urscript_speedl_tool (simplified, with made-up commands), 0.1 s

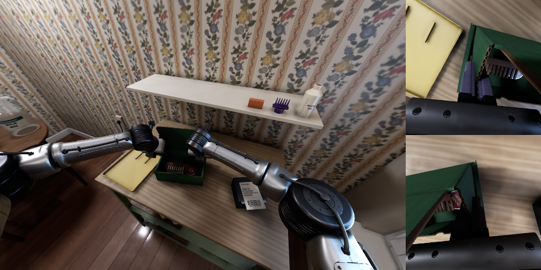R -3 475 413, 5 89 45, 99 1 -14, 3. L -208 475 435, 4 89 45, 100 -1 -7, 3. Base. Camera 634, 0 65 76, 100 0 0

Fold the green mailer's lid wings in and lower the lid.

right: speedl(in_tool([-0.055, 0.028, 0.033, 0.18, 0.62, -0.29]), a=5)
right: rq_move(244)
left: speedl(in_tool([-0.111, 0.012, 0.002, 0.20, 0.64, -0.30]), a=5)
left: rq_move(244)
set_base([0.000, 0.000, 0.00])
